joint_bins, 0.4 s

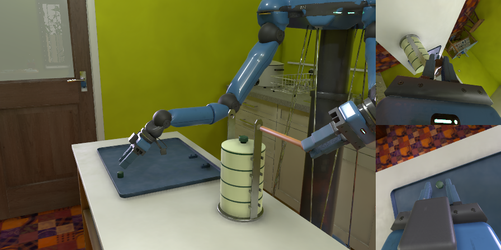R joints 17 32 60 -15 -51 22, 729 -458 63, 58 -39 -72, -56 -83 0, 37. L joints 19 56 52 53 -101 -130, 738 251 292, 25 -75 -62, 70 -30 64, 20. Torso joints 670. Base. Camera 1426 502 533, -72 -65 -27, -67 74 0

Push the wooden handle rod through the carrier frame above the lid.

128 128 128 128 128 128 99 122 112 159 129 124 143 0 128 128 128 128
